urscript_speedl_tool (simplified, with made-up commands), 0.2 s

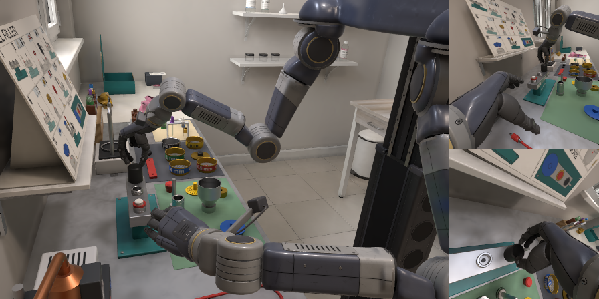R -233 442 905, -1 100 3, -93 -2 36, 27, tips 15 24 124, 24 66 125, 6 66 125, -10 41 66, -21 39 60. L -59 444 585, -6 74 67, 82 42 -39, 96, tips 15 12 123, 21 -106 124, 4 -106 125, -12 -107 122, -28 -104 102. Base. Camera 619, 2 40 92, 100 -5 0

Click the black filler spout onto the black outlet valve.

right: speedl(in_tool([0.000, 0.000, 0.000, 0.00, 0.00, 0.00]), a=5)
right: rq_move(204)
right: set_thumb([0.000, 0.013, 0.000])
right: set_index([0.000, -0.016, 0.000])
right: set_middle([0.000, -0.016, 0.000])
right: set_ring([0.000, 0.000, 0.000])
right: set_little([0.000, 0.000, 0.000])
left: speedl(in_tool([0.000, 0.000, 0.000, 0.00, 0.00, 0.00]), a=5)
left: rq_move(0)
left: set_thumb([0.000, 0.000, 0.000])
left: set_index([0.000, 0.000, 0.000])
left: set_middle([0.000, 0.000, 0.000])
left: set_ring([0.000, 0.000, 0.000])
left: set_little([0.000, 0.000, 0.000])
set_base([0.000, 0.000, 0.00])
